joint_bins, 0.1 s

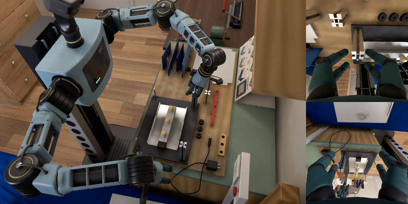R joints 124 77 -119 99 -64 88 15, 441 -347 1006, -3 32 -95, -100 -9 0, 100, tips 18 -58 131, 19 58 131, -19 58 131, -19 -58 131. L joints 101 15 -111 63 -59 93 -47, 502 92 946, -33 1 -94, 0 -100 -1, 38, tips 18 27 131, 19 -27 131, -19 -27 131, -19 27 131. Torso joints 672. Base. Camera 588 -615 1793, -23 56 -79, 96 27 -9

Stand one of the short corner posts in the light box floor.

128 128 128 128 128 128 128 227 128 128 128 128 128 128 128 128 128 128 128 128 130 133 128 123 127 134 120 87 128 128 128 128 128 128 128 128 128 128 128 128 128 128 128 128
